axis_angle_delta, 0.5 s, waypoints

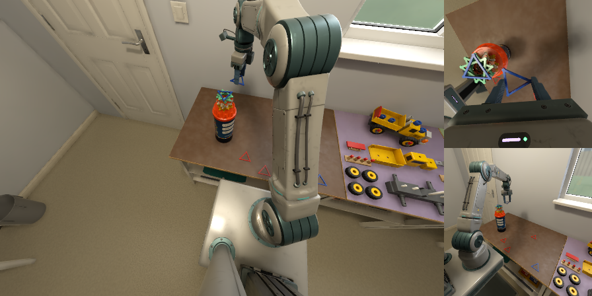R 594 236 1107, 0 0 -100, 98 -22 0, 56. Base. Camera -12 166 1538, 47 12 -87, 24 -97 0

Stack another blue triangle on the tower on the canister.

position: -7.6 4.2 0.1; rotation: -0.04 -0.02 -1.00 2.8; gripper: 4.6
base: 0.0 0.0 0.0
